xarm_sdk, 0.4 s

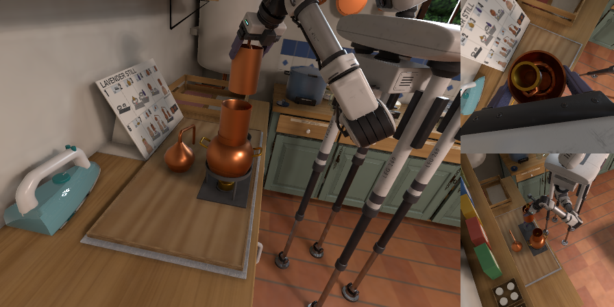R 633 -108 392, 6 -57 -82, -99 -10 -1, 89. Base. Camera 1006 590 524, -39 -76 -52, -91 39 11
arm.set_servo_cartesian([633.1, -107.9, 392.5, -179.6, -35.0, -84.2])
arm.set_gripper_position(688)
base.move(0.0, 0.0, 0.0)

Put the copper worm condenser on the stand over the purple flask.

arm.set_servo_cartesian([622.8, -115.8, 290.7, -179.7, -35.2, -87.6])
arm.set_gripper_position(611)
base.move(0.0, 0.3, 0.0)
